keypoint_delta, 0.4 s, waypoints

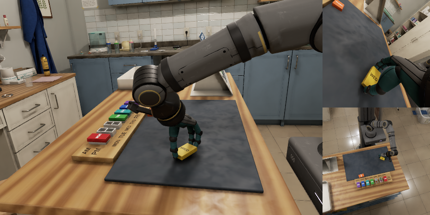R 40 301 516, 0 100 0, 73 0 68, 52, tips 13 7 105, 20 72 105, 5 72 105. Base. Camera 332, -2 34 94, 100 6 0

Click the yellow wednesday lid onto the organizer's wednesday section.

R460460530527500498473500502t502528495i499486498m500486497 B500500500
